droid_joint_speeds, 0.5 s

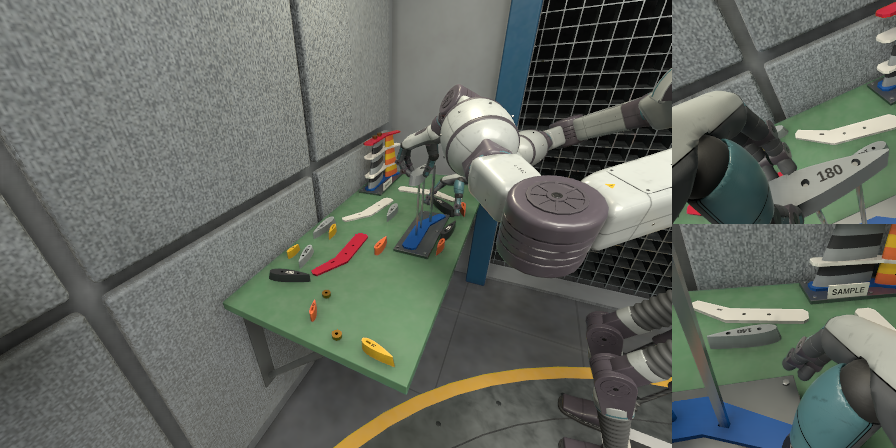R joints 76 54 -72 121 21 -65 110, 697 -125 861, 22 46 -86, 90 -43 0, 119, tips 22 -14 152, 34 130 154, 9 130 154. L joints 101 46 -69 116 54 -78 70, 738 87 1077, 3 -21 -98, -100 0 -3, 30, tips 22 -34 153, 33 -85 155, 10 -85 154. Torso joints 457. Base. Camera 462 1007 1422, 48 -73 -49, -85 -51 -8

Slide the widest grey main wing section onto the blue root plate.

[0.00, 0.00, 0.00, 0.00, 0.00, 0.00, 0.00, 0.00, 0.000, 0.000, 0.000, 0.000, 0.000, 0.000, 0.000, 0.000, 0.000, 0.01, -0.02, -0.01, -0.01, -0.01, -0.02, -0.01, 0.87, 0.000, 0.000, 0.000, 0.000, 0.000, 0.000, 0.000, 0.000, 0.000, 0.000, 0.000, 0.000, 0.000]
